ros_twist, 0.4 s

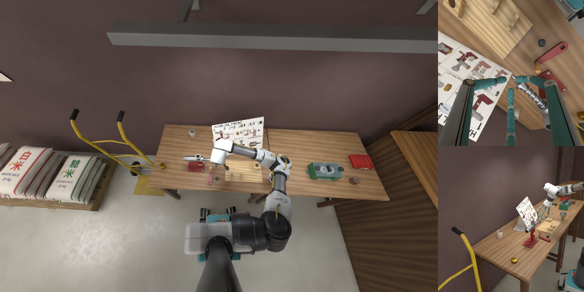R 475 -24 191, 37 -3 -93, -12 99 -8, 24, tips 0 -18 199, 16 9 200, -16 9 199. Base. Camera 45 -8 1166, 48 -2 -87, -4 -100 0

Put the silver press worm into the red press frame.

twist: {linear: {x: 0.004, y: 0.012, z: -0.066}, angular: {x: 0.10, y: 0.01, z: -0.28}}
gripper: {position: 0.024}
thumb: {thumb_x: 0.000, thumb_y: 0.000, thumb_z: 0.000}
index: {index_x: 0.000, index_y: 0.000, index_z: 0.000}
middle: {middle_x: 0.000, middle_y: 0.000, middle_z: 0.000}
cmd_vel: {linear: {x: 0.000, y: 0.000}, angular: {z: 0.000}}
